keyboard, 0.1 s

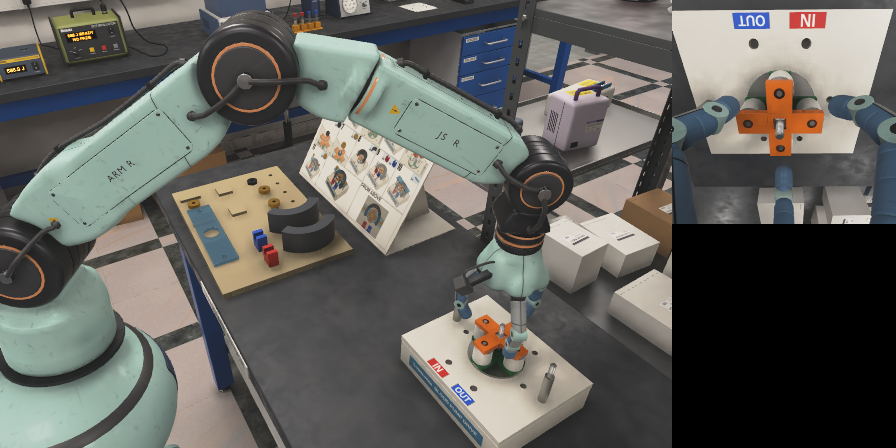R 228 561 533, 0 100 0, 1 0 100, 86, tips 0 -51 147, 44 25 147, -45 26 147. Base. Camera 691, -2 58 82, 100 3 0

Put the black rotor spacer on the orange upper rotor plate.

> x1
